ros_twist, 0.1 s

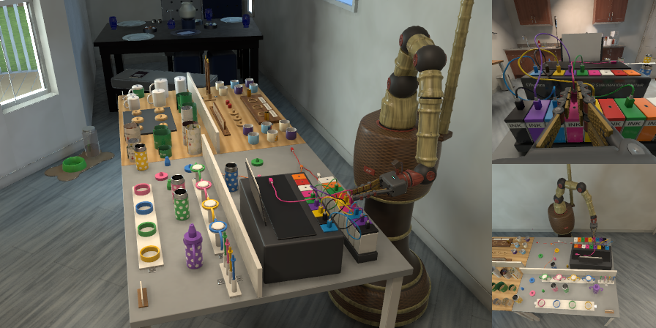R 594 237 176, 90 -41 -17, -41 -91 2, 11. Base. Camera 1840 1162 1102, -55 -69 -47, -78 63 -1

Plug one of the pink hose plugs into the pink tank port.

twist: {linear: {x: 0.002, y: -0.003, z: -0.020}, angular: {x: 0.00, y: 0.00, z: 0.00}}
gripper: {position: 0.000}
cmd_vel: {linear: {x: 0.000, y: 0.000}, angular: {z: 0.00}}
